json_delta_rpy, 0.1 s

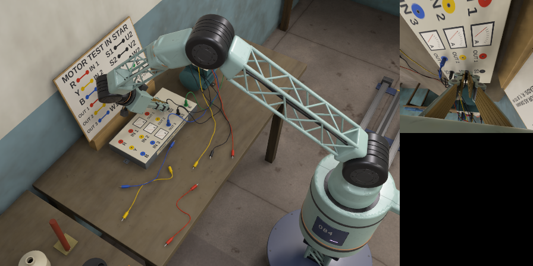R 77 -810 885, -63 15 -76, -25 -97 1, 10. Base. Camera 1029 17 2281, -51 -35 -78, -55 83 -1

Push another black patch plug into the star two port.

{"arm": {"position": {"x": 0.4, "y": -0.1, "z": -4.0}, "grip": 0.00}}
